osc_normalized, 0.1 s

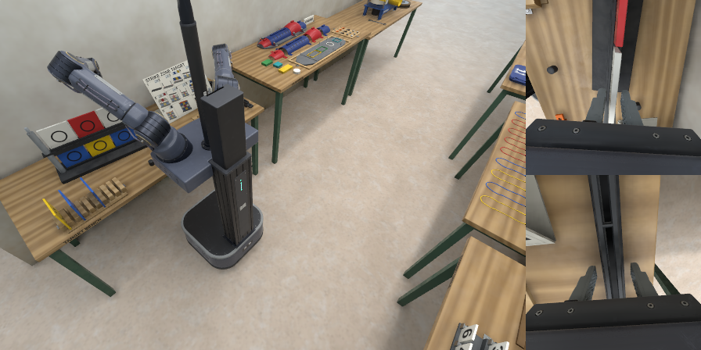R 506 -594 750, -1 0 -100, -1 -100 0, 50. L 550 191 1003, 1 0 -100, 99 -17 1, 22. Base. Camera -808 525 1825, 42 -49 -76, -75 -66 2

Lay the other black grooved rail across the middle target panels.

[0.000, 0.001, -0.009, 0.000, 0.000, 0.000, 0.60, 0.000, 0.001, 0.065, 0.000, 0.000, 0.000, 0.60, 0.000, 0.000, 0.000]
